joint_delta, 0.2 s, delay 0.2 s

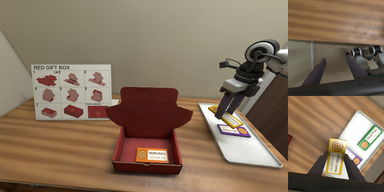R joints 98 70 -84 98 -86 103 17, 444 -406 121, 1 -1 -100, 20 -98 1, 55. L joints 131 87 -102 125 -70 112 -138, 298 379 171, 0 0 -100, 0 -100 0, 70. Torso joints 285. Base. Camera 157 -12 451, 81 -11 -57, -14 -99 0

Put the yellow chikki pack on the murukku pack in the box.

R540533559696606564512494 L500500500500499500500500 B500500500
